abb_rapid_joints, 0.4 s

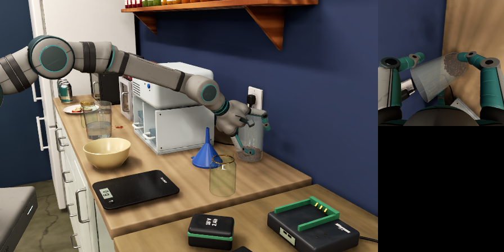R joints -23 33 23 55 4 21 -154, 861 287 93, 68 31 -66, -73 22 -65, 120, tips 0 -55 179, 48 28 179, -85 49 179. Camera 498 -809 488, 12 95 -30, 99 -13 -1
MoveAbsJ [-22.8,32.7,22.7,55.4,3.5,20.8,-154.1], vmax, fine, tool0;
g_MoveTo 119.6;
Set_thumb [0.0,-55.2,179.1];
Set_index [47.9,28.0,178.7];
Set_middle [-85.1,49.0,178.8];

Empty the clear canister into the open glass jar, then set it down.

MoveAbsJ [-22.9,35.6,22.1,53.0,3.6,20.5,-154.1], vmax, fine, tool0;
Set_thumb [0.0,-55.0,179.0];
Set_index [47.7,27.9,178.6];
Set_middle [-85.2,48.9,178.6];
